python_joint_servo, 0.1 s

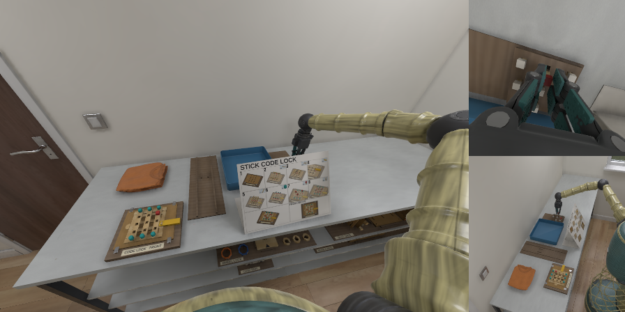R joints 124 61 37 85 -72 -70 -72, 766 -593 927, 0 -1 -100, -100 7 0, 14. Torso joints 637. Base. Camera 135 -25 1501, 77 -21 -60, -27 -96 0
arm.servo_j([2.160, 1.057, 0.650, 1.483, -1.250, -1.217, -1.256])
arm.gripper.move(0.014)
torso.move(0.637)
base.move(0.000, 0.000, 0.000)

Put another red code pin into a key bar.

arm.servo_j([2.228, 1.045, 0.641, 1.539, -1.240, -1.260, -1.203])
arm.gripper.move(0.000)
